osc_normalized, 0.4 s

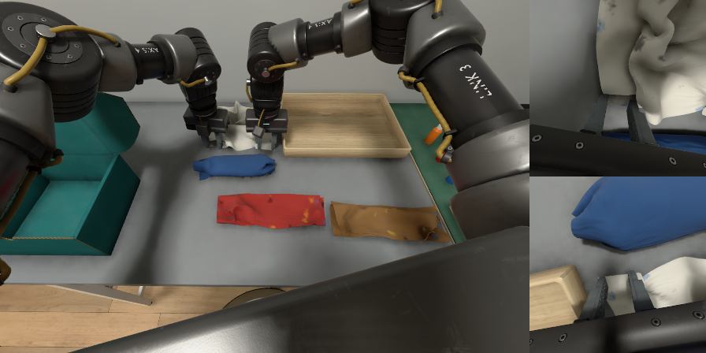R 572 -135 14, 0 0 -100, 25 97 0, 31. L 616 21 14, 1 0 -100, -38 -93 0, 29. Base. Head -14 55. Camera 119 -17 514, 56 -14 -82, -24 -97 0

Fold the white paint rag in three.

[-0.001, -0.003, 0.000, -0.008, -0.003, 0.000, 0.54, 0.000, 0.000, 0.000, 0.001, 0.006, 0.000, 0.55, 0.000, 0.000, 0.000, 0.000, 0.000]
